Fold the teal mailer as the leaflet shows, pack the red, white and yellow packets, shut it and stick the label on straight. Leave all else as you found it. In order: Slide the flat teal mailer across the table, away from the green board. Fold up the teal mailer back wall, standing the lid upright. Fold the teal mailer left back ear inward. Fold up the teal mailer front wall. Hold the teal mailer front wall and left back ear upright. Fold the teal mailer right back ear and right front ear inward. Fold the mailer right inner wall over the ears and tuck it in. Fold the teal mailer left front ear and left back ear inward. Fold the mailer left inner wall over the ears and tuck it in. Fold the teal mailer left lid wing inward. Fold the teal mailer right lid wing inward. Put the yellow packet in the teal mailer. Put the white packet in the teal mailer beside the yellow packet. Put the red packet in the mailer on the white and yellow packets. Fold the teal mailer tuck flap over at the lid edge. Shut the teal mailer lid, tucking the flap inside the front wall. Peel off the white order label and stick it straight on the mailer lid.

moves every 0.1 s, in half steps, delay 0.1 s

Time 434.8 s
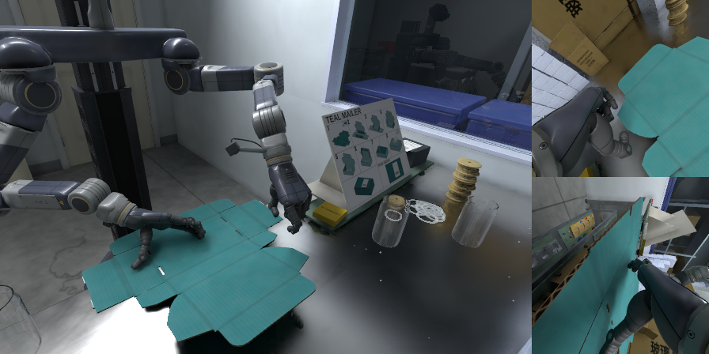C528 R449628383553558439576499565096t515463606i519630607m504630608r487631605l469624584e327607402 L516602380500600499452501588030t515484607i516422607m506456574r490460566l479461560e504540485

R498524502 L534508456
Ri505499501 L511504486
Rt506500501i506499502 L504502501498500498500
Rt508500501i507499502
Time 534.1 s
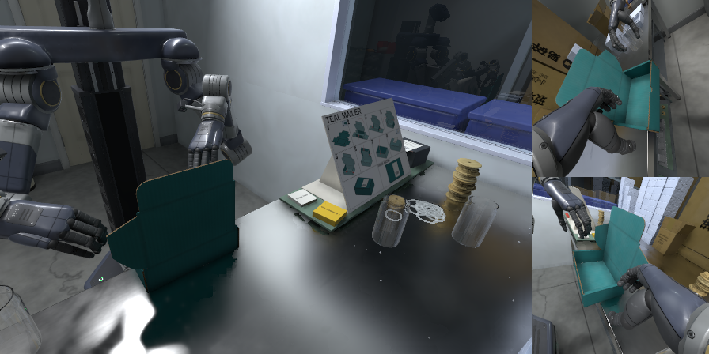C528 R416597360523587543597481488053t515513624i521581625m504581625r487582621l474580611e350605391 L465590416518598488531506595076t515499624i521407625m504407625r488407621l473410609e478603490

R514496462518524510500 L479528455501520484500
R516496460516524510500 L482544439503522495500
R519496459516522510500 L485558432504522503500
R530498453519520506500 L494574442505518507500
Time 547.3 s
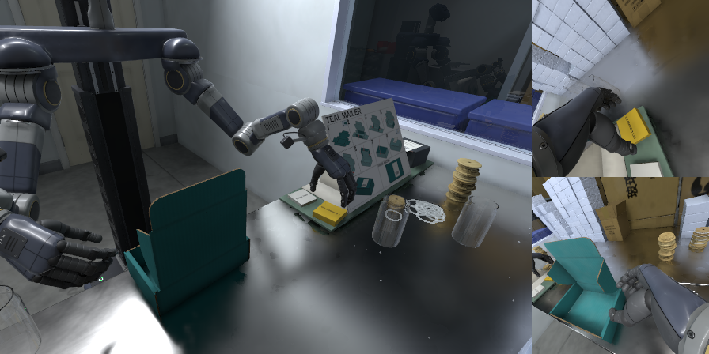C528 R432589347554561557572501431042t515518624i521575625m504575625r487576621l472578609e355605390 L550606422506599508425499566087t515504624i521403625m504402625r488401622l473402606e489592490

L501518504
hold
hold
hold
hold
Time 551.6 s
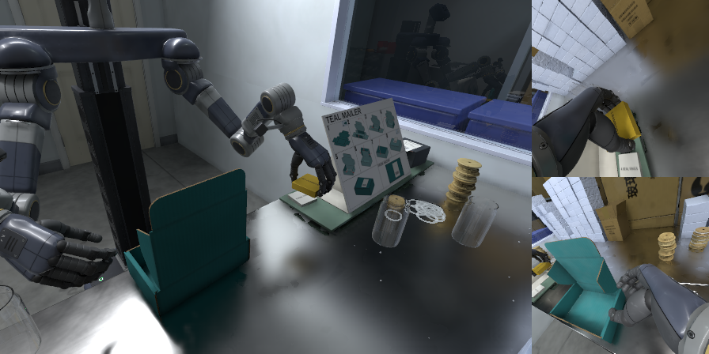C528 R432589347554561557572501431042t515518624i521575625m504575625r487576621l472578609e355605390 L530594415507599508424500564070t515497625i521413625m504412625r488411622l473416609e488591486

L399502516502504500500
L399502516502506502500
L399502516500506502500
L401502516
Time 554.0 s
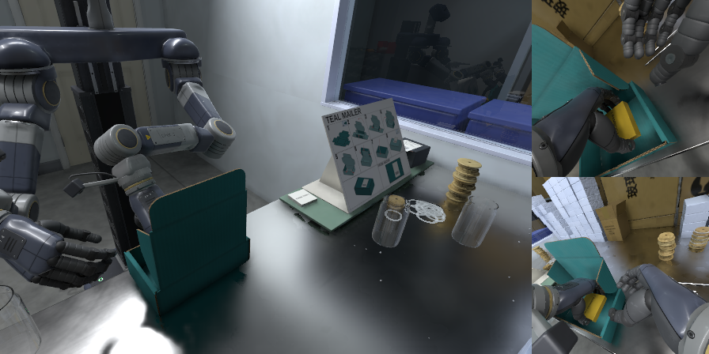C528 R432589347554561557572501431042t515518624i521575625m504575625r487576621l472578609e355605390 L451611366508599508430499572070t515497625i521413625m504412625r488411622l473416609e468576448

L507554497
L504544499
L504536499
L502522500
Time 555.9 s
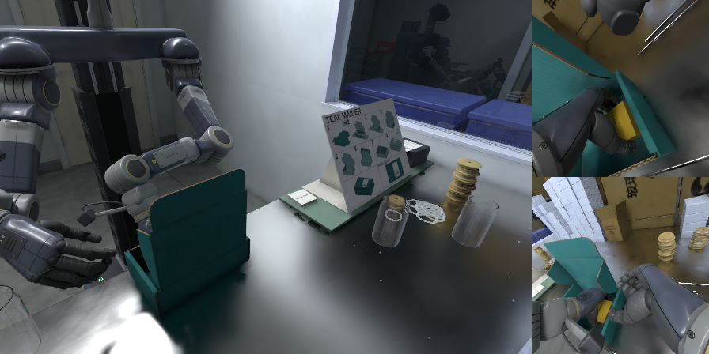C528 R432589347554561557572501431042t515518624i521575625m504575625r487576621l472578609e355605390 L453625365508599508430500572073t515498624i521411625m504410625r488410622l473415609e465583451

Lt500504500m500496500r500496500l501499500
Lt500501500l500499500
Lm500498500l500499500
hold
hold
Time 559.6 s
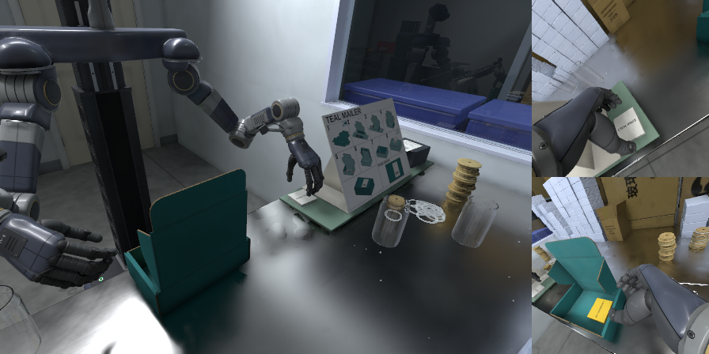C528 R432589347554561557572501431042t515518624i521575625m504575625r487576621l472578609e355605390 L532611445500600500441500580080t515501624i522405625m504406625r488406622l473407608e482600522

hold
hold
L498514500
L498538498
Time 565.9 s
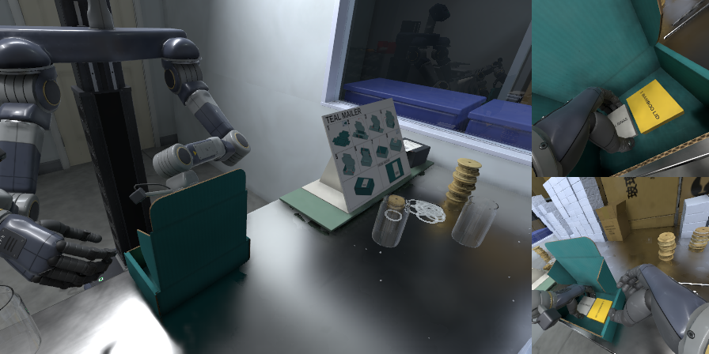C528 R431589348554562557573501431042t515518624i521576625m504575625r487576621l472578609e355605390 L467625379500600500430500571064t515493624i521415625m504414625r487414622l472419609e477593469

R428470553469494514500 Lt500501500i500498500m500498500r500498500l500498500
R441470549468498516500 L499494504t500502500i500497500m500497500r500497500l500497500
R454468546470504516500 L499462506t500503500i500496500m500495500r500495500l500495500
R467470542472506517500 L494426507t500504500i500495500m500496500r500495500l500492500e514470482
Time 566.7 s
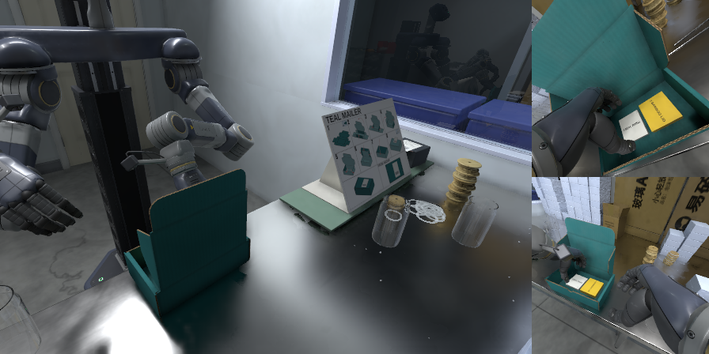C528 R412580361541586530573489432042t515518624i521575625m504575625r487576621l472578609e348606393 L465605381501600499430501571075t515498624i521408625m504408625r487408622l473409608e480586465

L482458586488500489500
L484468597486500487500
L502482582e517518548
L520496561498500498500e519514549
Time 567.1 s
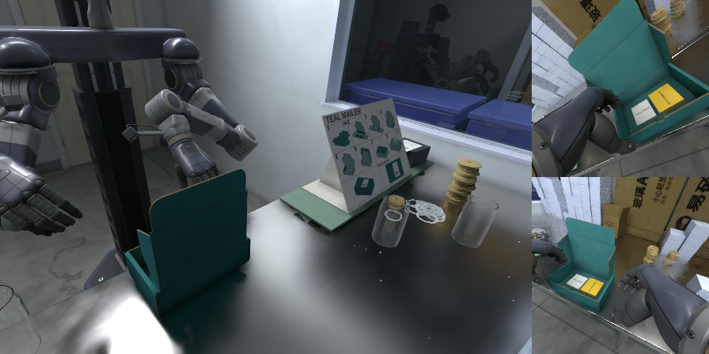C528 R412580361541586530573489432042t515518624i521575625m504575625r487576621l472578609e348606393 L462596399509599490431514571075t515499624i521408625m504408625r487408622l473409608e483589472

L531504549500500498500e514516550
L531502547e512516549
L529500549e510514551
L531500549e508514553
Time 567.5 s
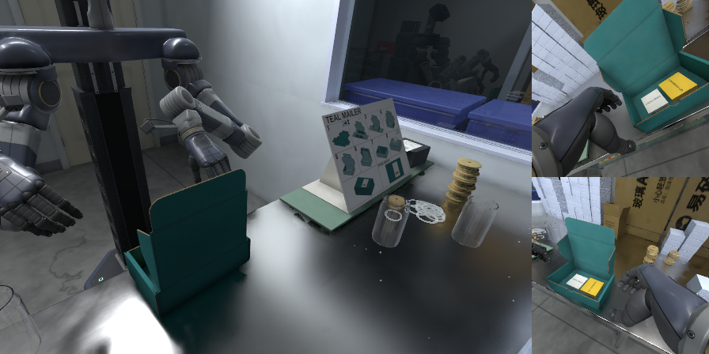C528 R412580361541586531573490432042t515518624i521575625m504575625r487576621l472578609e348606393 L469596410510599489431515571075t515499624i521408625m504408625r487408622l473409608e487592484

L531500549e505514556
L531500549e503514556
L531502547e499514557
L532500545498500498500e496514558
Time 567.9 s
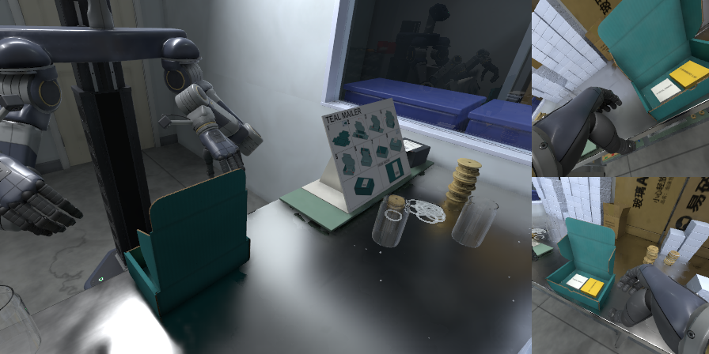C528 R412580361541586530573489432042t515518624i521575625m504575625r487576621l472578609e348606393 L476597421510599489431515571075t515499624i521408625m504408625r487408622l473409608e487595496

L531500547
L531500547
L536502544
L539502541
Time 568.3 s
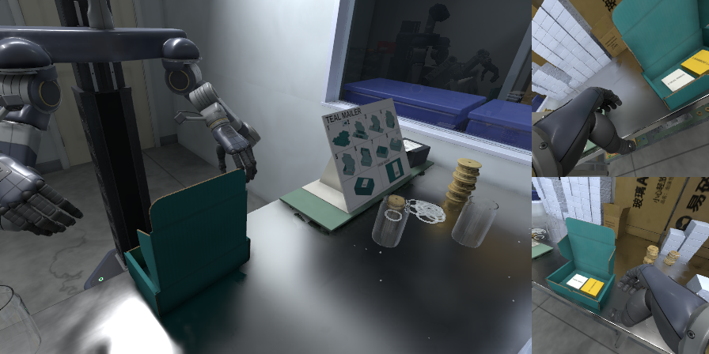C528 R412580361541586530573489432042t515518624i521575625m504575625r487576621l472578609e348606393 L483597431511599489431516571075t515499624i521408625m504408625r487408622l473409608e485599510

L539502541e480508557
L539502541498500500500e476508556
L539504541e473510554
L539504541
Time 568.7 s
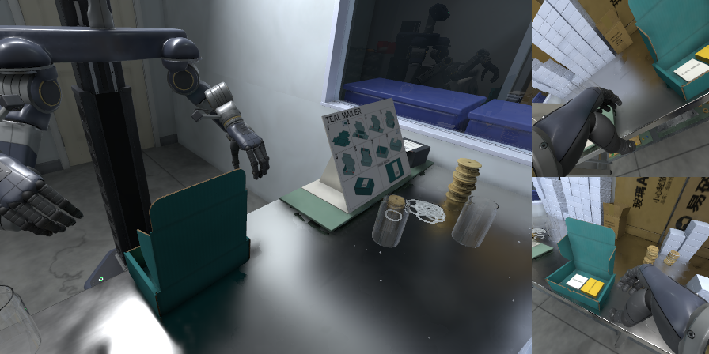C528 R412580361541586530573489432042t515518624i521575625m504575625r487576621l472578609e348606393 L492598440511599488431517571075t515499624i521408625m504408625r487408622l473409608e480601522

L539502541500500498500
L539502541
L539502541
L538502543498500500500
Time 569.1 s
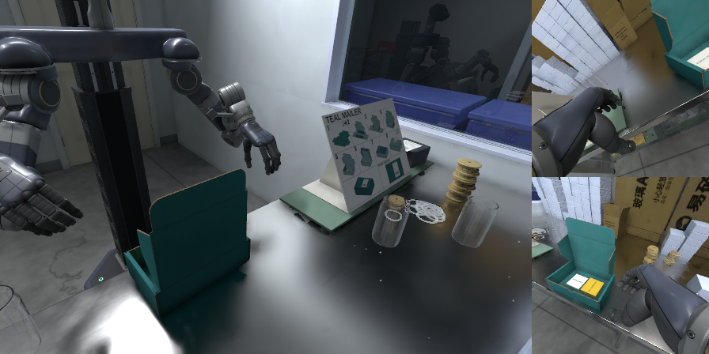C528 R412580361541586530573489432042t515518624i521575625m504575625r487576621l472578609e348606393 L501598449512599488431517571075t515499624i521408625m504408625r487408622l473409608e473603532

L539502541e473502533
L539502541498502498500
L539504541
L537504540
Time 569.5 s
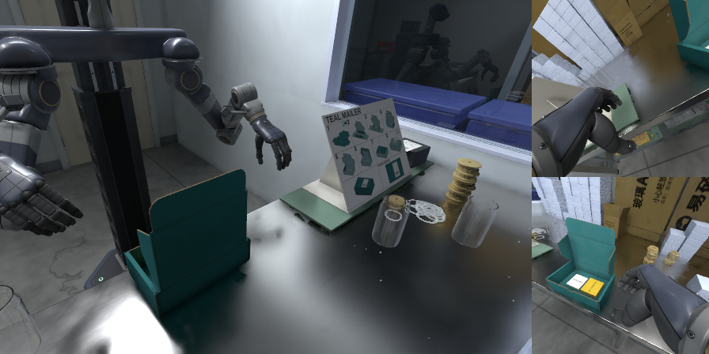C528 R412580361541586530573489432042t515518624i521575625m504575625r487576621l472578609e348606393 L509599458513598487432519571075t515499624i521408625m504408625r487408622l473409608e467604539

L537502540
L541502541
L553504552e491490523
L565506560e493490523
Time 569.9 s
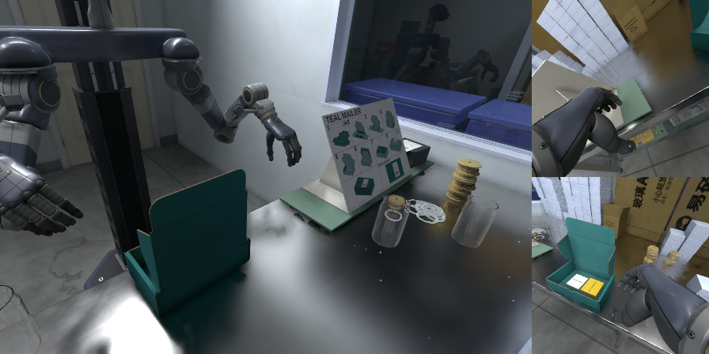C528 R412580361541586530573489432042t515518624i521575625m504575625r487576621l472578609e348606393 L519600467513598487432519571075t515499624i521408625m504408625r487408622l473409608e463604542

L571504564498500498500e497500504
L571504562498502498500e503508486
L569506559e513502486
L570508557
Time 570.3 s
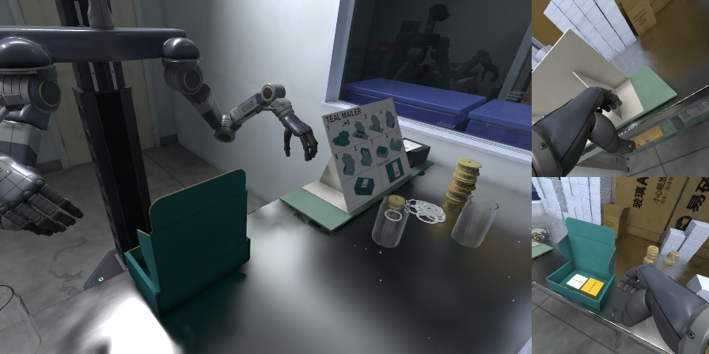C528 R412580361541586530573489432042t515518624i521575625m504575625r487576621l472578609e348606393 L535601481513598486433520572075t515499624i521408625m504408625r487408622l473409608e462604544

L569506559
L569504561498500498500
L569506561
L564506554e528470514
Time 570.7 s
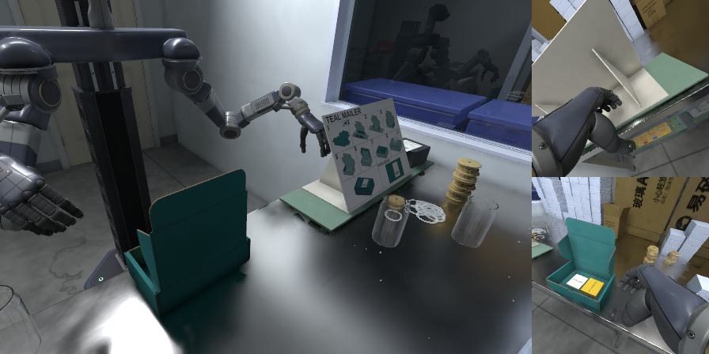C528 R412580361541586530573489432042t515518624i521575625m504575625r487576621l472578609e348606393 L550603494514598485433520572075t515499624i521408625m504408625r487408622l473409608e467600545

L538502532
L510498512
L498498502500500498500
hold
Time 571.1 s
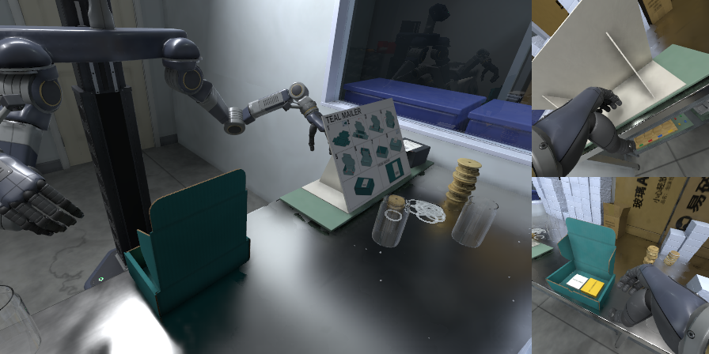C528 R412580361541586530573489432042t515518624i521575625m504575625r487576621l472578609e348606393 L558604500514598485434521572075t515499624i521408625m504408625r487408622l473409608e471596547

hold
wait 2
R496498499
R494498499
hold
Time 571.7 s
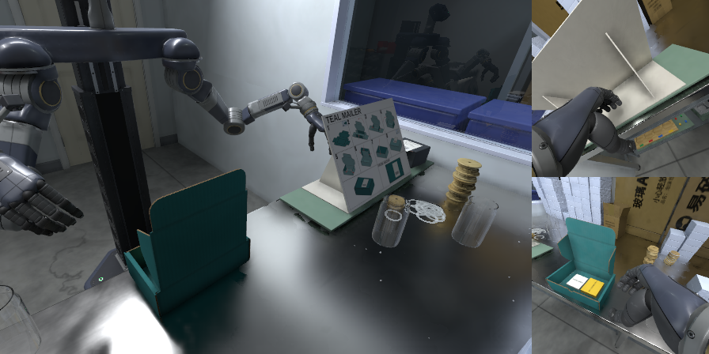C528 R412580361541586530573489432042t515518624i521575625m504575625r487576621l472578609e348606393 L558604500514598485434521572075t515499624i521408625m504408625r487408622l473409608e470596547

R498498502
hold
hold
B500502500
B500508500
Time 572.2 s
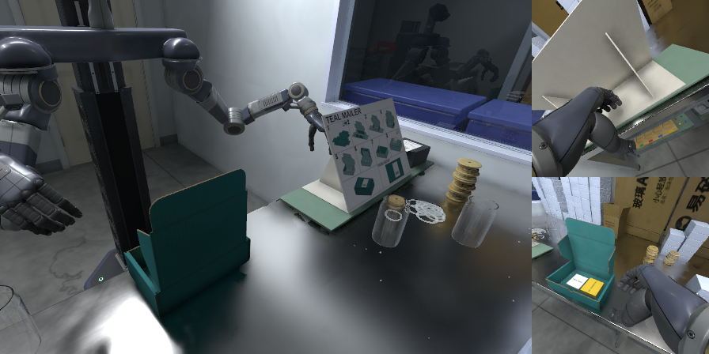C528 R412580361541586530573489432042t515518624i521575625m504575625r487576621l472578609e348606392 L558604500514598485434521572075t515499624i521408625m504408625r487408622l473409608e470596547

B500519500
R501498504 B500529500
B500539500
B500547501
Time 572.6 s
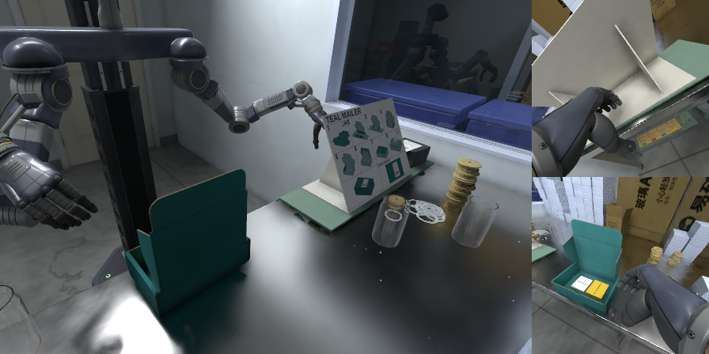C528 R418580367541586531573489432042t515518624i521575625m504575625r487576621l472578609e353606397 L564603506514598485434521572075t515499624i521408625m504408625r487408622l473409608e476596552

B500553501
B500558500
B500562500
B499563501
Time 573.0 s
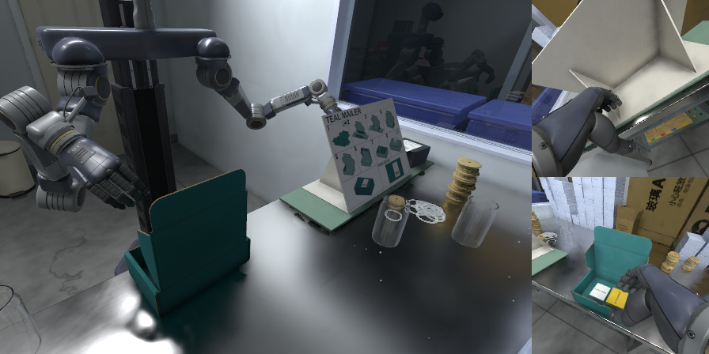C528 R437580384541586531573489433042t515518624i521575625m504575625r487576621l472578609e371606413 L583604523514598485434521572075t515499624i521408625m504408625r487408622l473409608e493596568

B499564501
B500563500
B500560500
B500554501
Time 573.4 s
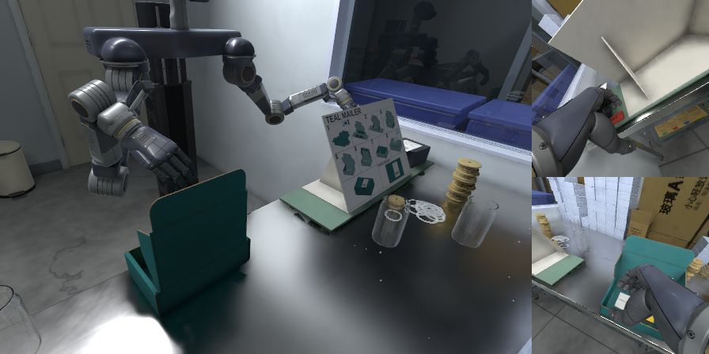C528 R459580404540586530573489433042t515518624i521575625m504575625r487576621l472578609e392606432 L604604543514598485433521572075t515499624i521408625m504408625r487408622l473409608e514596588

B500548501
B500541500
B500533500
B500524500
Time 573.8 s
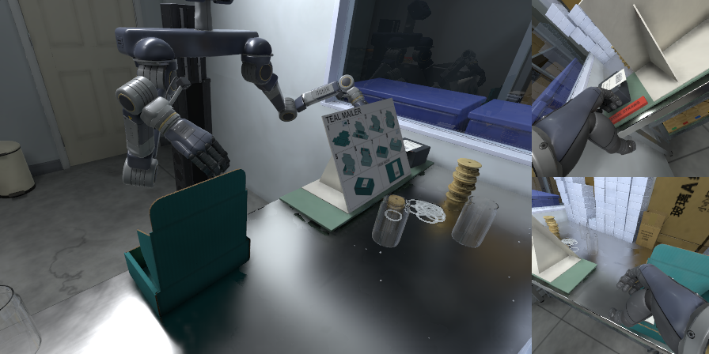C528 R474580418540586530573490433042t515518624i521575625m504575625r487576621l472578609e408606447 L619604557514598485433521572075t515499624i521408625m504408625r487408622l473409608e530596603

B500513500
hold
hold
hold
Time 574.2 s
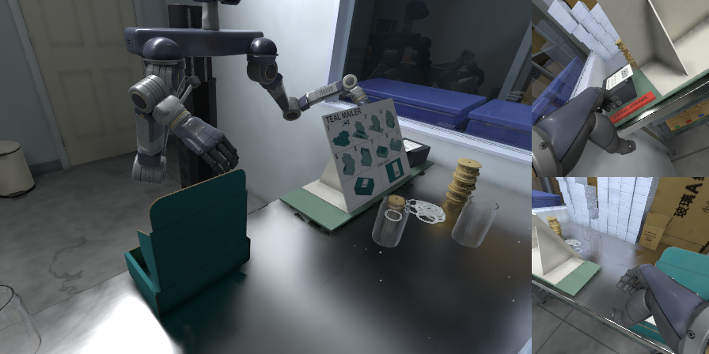C528 R478580421540586531573490433042t515518624i521575625m504575625r487576621l472578609e413606452 L623604560514598485433521572075t515499624i521408625m504408625r487408622l473409608e535596607

hold
hold
hold
hold
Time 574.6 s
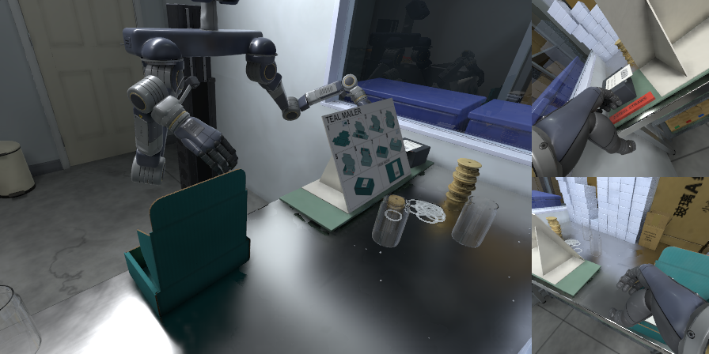C528 R477580421540586531573489433042t515518624i521575625m504575625r487576621l472578609e413606452 L623604560514598485433521572075t515499624i521408625m504408625r487408622l473409608e535596607

hold
L521518480498502498500
L543540462496504497500
L545548460496504497500
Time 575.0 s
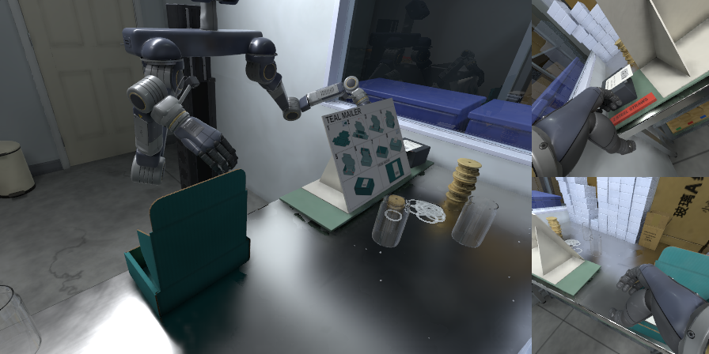C528 R477580421541586531573489433042t515518624i521575625m504575625r487576621l472578609e413606452 L626607557515598484434522572075t515499624i521408625m504408625r487408622l473409608e536596606

L535546468496502497500
L519544479498502498500
L506542491
L500538498
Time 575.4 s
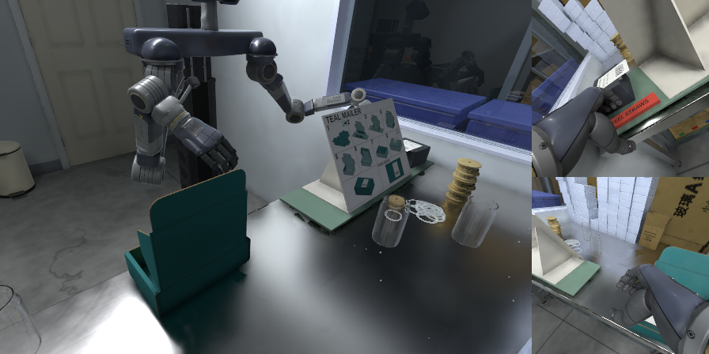C528 R477580421540586531573489433042t515518624i521575625m504575625r487576621l472578609e413606452 L633617551515597482436524573075t515499624i521408625m504408625r487408622l473409608e540597600

L500532500
L498518500
L498504500
hold
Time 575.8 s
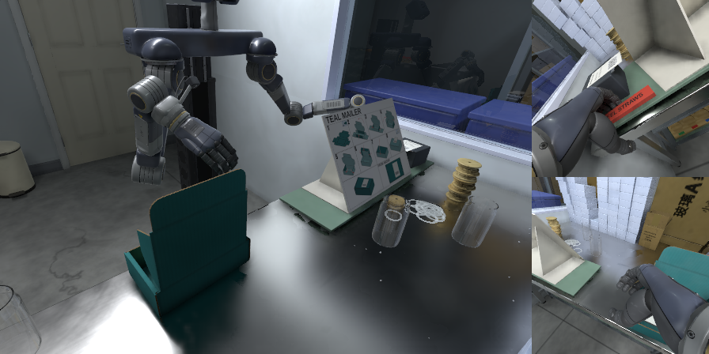C528 R477580421540586531573489433042t515518624i521575625m504575625r487576621l472578609e413606452 L633623551516597482436524573075t515499624i521408625m504408625r487408622l473409608e538600598

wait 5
L498500500t500491500i500510500m500508500r500508500l499509501
L498502500t500487500i500513500m500512500r500512500l499512501
Lt500488500i500513500m500512500r500512500l500511500
L498500500502500502500t500489500i500512500m500512500r500512500l500509499e505492507
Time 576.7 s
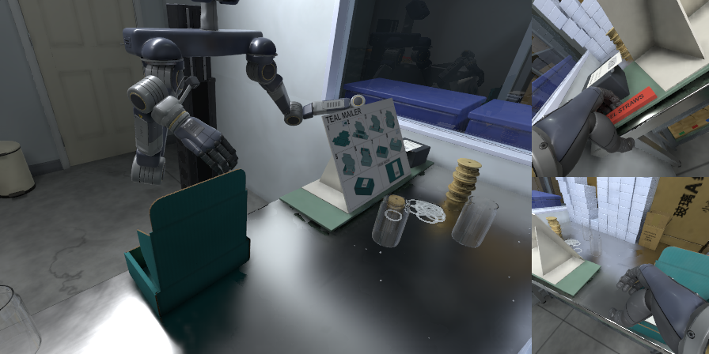C528 R477580421540586531573489433042t515518624i521575625m504575625r487576621l472578609e413606452 L633624551516597482436524573061t515491624i521417625m504414625r487415622l472417610e538600598

L500498500505500505500t500490500i500512500m500512500r500512500l500511500
L502498500509500508500t500491500i500512500m500512500r500512500l500512500
L502498498511500508500t500490500i500512500m500512500r500513500l500510500
L501498496511500508500t500490500i500506500m500513500r500506500
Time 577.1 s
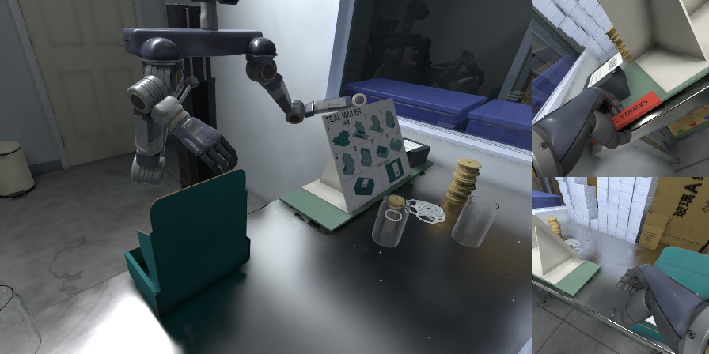C528 R477580420541586531573489433042t515518624i521575625m504575625r487576621l472578609e413606452 L634622550514598485436520574035t515478624i521429626m504427626r487430622l472431609e541597599

L500498498509500508500t500491500i500507500m500506500r500505500l500503500
L500498498509500508500t500499499i500503499r500502499l500502500
Lt500495498i500505499m500501499r500502499l500503500
Lt500489497i500507498m500502499r500502499
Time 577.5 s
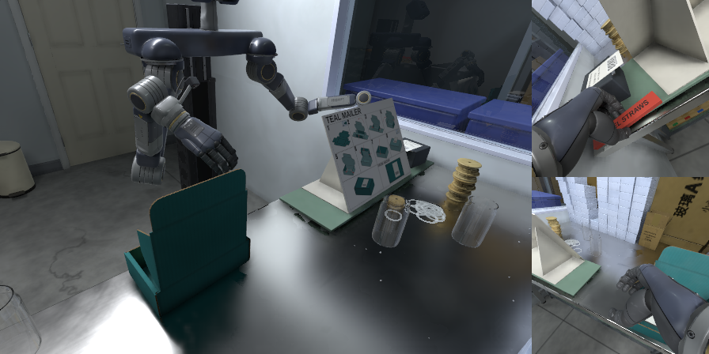C528 R477580421540586531573489433042t515518624i521575625m504575625r487576621l472578609e413606452 L634621550508599491435512575025t515475625i521434626m504435626r487437622l473437609e545593599

Lt501485497i500507498m500503499r500501500
Lt501486497i500508498
Li500509498m500504499l500501500
Lt500487497r501503499
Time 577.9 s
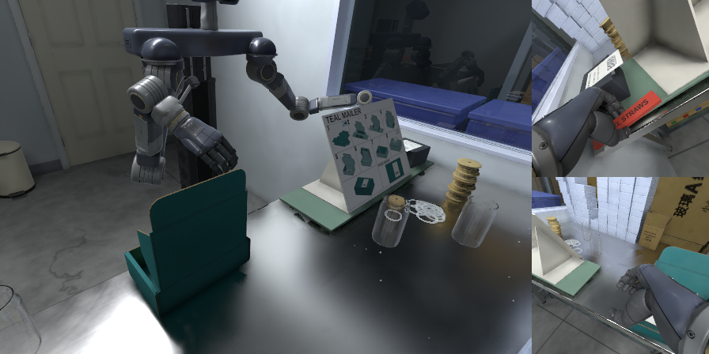C528 R477580421540586531573489433042t515518624i521575625m504575625r487576621l472578609e413606452 L634622550507599492435511575024t516473625i521434626m504435626r487436622l473439609e545593599

hold
hold
L491480504
L482458509
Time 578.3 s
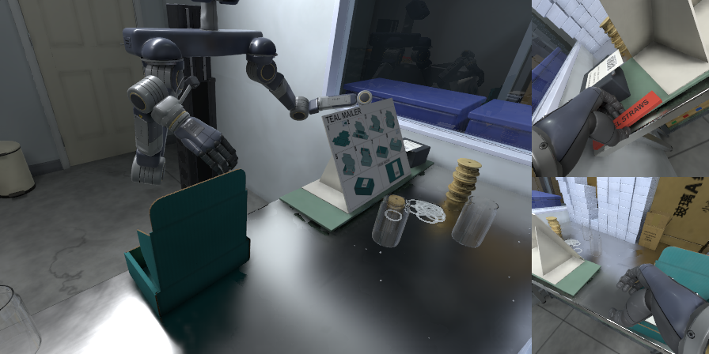C528 R477580421540586531573489433042t515518624i521575625m504575625r487576621l472578609e413606452 L634621550507599492435511575023t516473625i521435626m504436626r488437622l473440609e545593599

L471440512
L454434513
L436434505
L422440492e477504522
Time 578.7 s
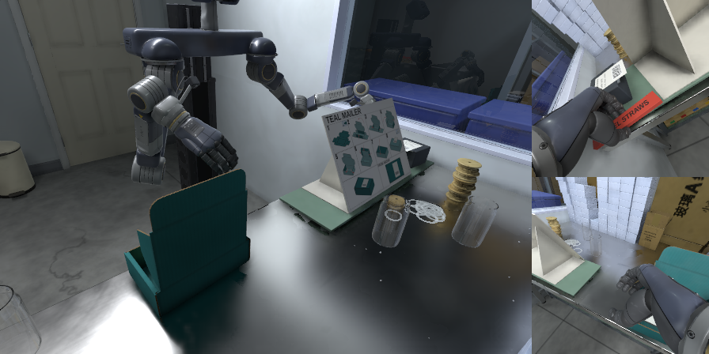C528 R477580421540586531573490433042t515518624i521575625m504575625r487576621l472578609e413606452 L628610552508599492434511575023t516474625i522435626m504436626r488437622l473440609e543593603

L416454471r500501500e477510514
L414472452e480518500
L415484438e484522489
L416490432e489520483
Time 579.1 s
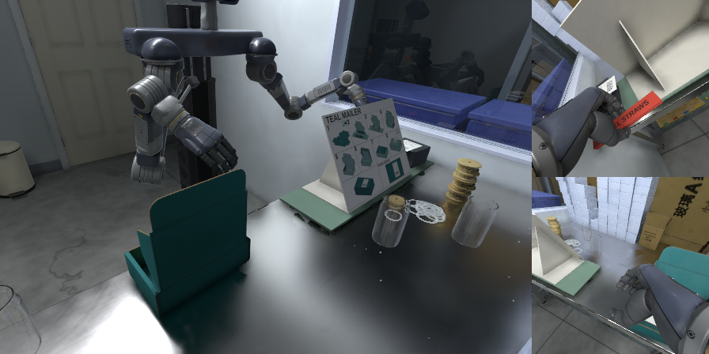C528 R477580421540586531573489433042t515518624i521575625m504575625r487576621l472578609e413606452 L610600546508599492435511575023t515474625i522435626m504436626r488437622l473440609e538595605

L414492429e494518480
L416492430e499516477
L416494430e505512475
L416494432e512508472
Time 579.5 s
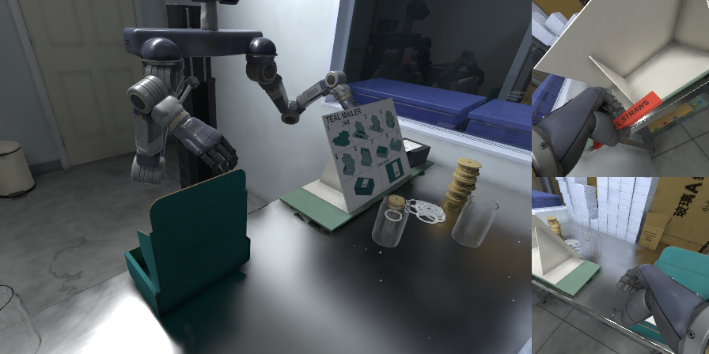C528 R477580420540586531573490433042t515518624i521575625m504575625r487576621l472578609e413606452 L592599530508599492434511575023t515474625i522435626m504436626r488437622l473440609e536600601

L416492430e519504467
L419492428e526500461
L421496427e534496452
L424496425e540492443
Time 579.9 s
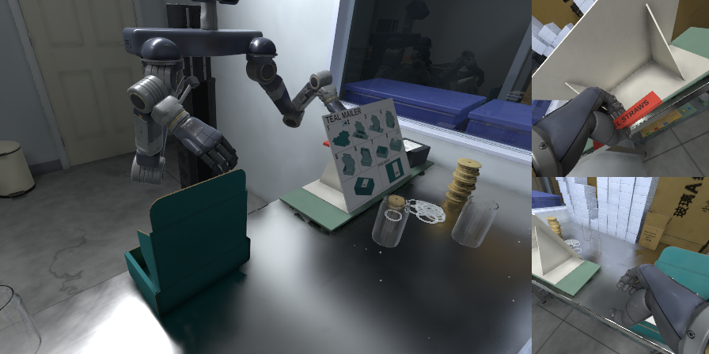C528 R477580420540586531573489433042t515518624i521575625m504575625r487576621l472578609e413606452 L574597514508599492434511575023t515474625i522435626m504436626r488437622l473440609e539601594

L424496423e545488432
L424496423e543484419
L424496423e539482410
L424496421e530478402
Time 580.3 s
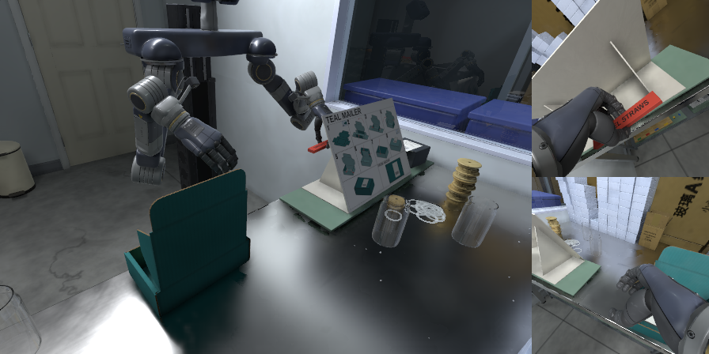C528 R477580420540586531573490433042t515518624i521575625m504575625r487576621l472578609e413606452 L557597497507599492435511575023t515474625i522435626m504436626r488437622l473440609e549599579

L424498421e519478396
L424498423e510478394
L424496423e500476392
L424496423e489474394
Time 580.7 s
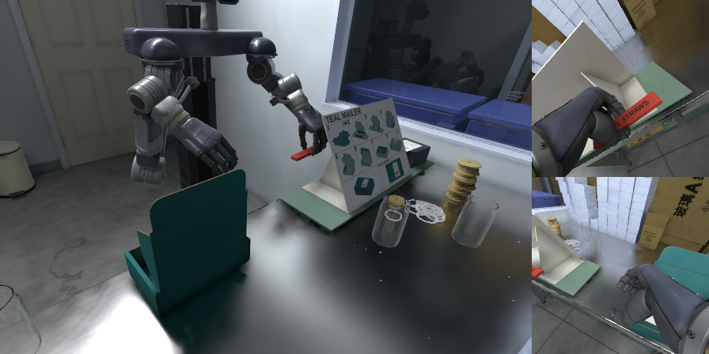C528 R477580420540586531573489433042t515518624i521575625m504575625r487576621l472578609e413606452 L541596479507599493434510575023t515474625i522435626m504436626r488437622l473440609e554594556

L424496423e478474398
L424496423e469474404
L424496423e461472410
L429496430e457474422
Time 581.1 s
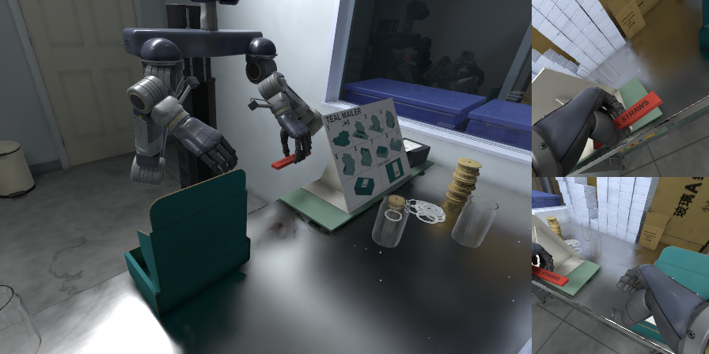C528 R477580420540586531573490433042t515518624i521575625m504575625r487576621l472578609e413606451 L524596461507599493434510575023t515474625i522435626m504436626r488437622l473440609e550588533

L456496458e472486456
L486498489e492496488
hold
hold
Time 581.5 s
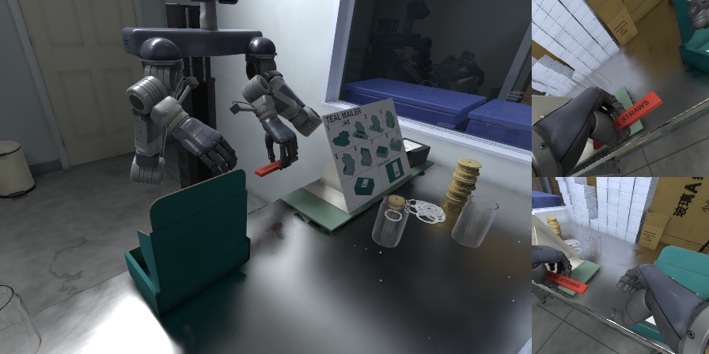C528 R477580420541586531573489433042t515518624i521575625m504575625r487576621l472578609e413606452 L514595450508599493434511575023t515474625i522435626m504436626r488437622l473440609e544584521

hold
hold
hold
L501500504
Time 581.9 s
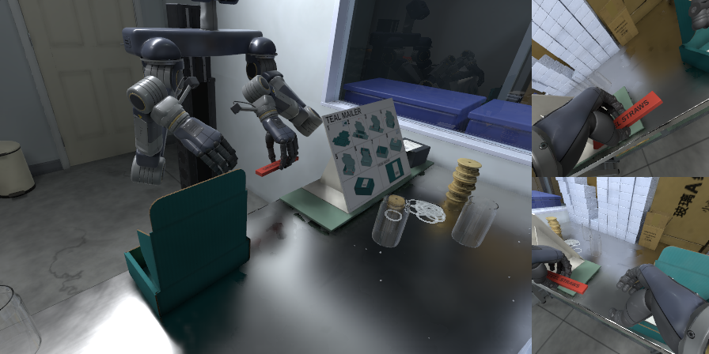C528 R477580420541586531573489433042t515518624i521575625m504575625r487576621l472578609e413606452 L515595450507599492435511575023t515474625i522435626m504436626r488437622l473440609e544584522

hold
hold
hold
B500498500
B500491500
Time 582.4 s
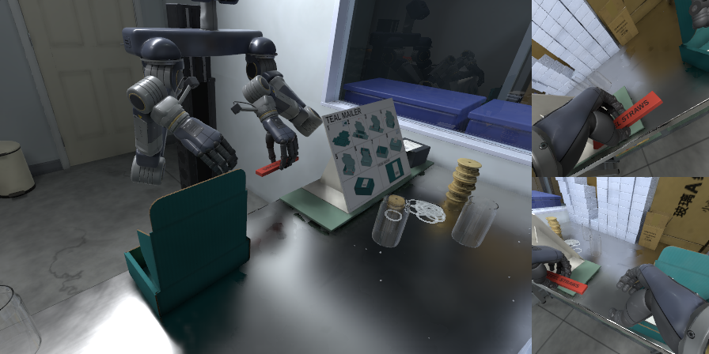C528 R477580420541586531573489433042t515518624i521575625m504575625r487576621l472578609e413606452 L515596451507599492435511575023t515474625i522435626m504436626r488437622l473440609e544584522

B500482501
B500472501
B500464500
B500456500
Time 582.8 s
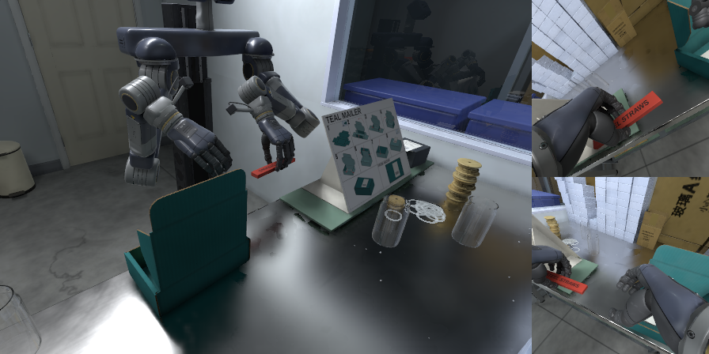C528 R473580416540586530573490433042t515518624i521575625m504575625r487576621l472578609e408606447 L510596446507599492434511575023t515474625i522435626m504436626r488437622l473440609e539584517

B500450501
B501445502
B501441502
B500437501
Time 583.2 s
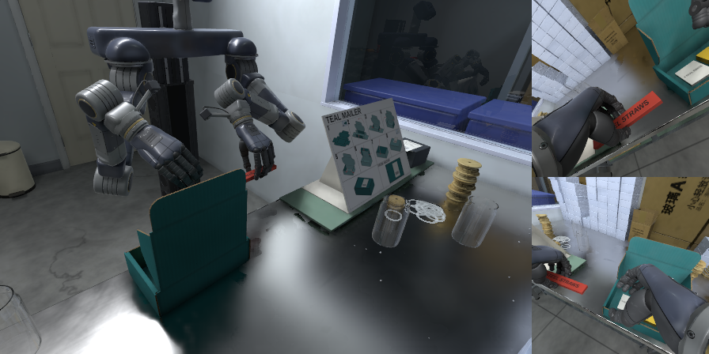C528 R456580401540586531574489433042t515518624i521575625m504575625r487576621l472578609e392606432 L494596431507599492434511575023t515474625i522435626m504436626r488437622l473440609e523584503

B500436501
B500436501
B500437501
B500440501
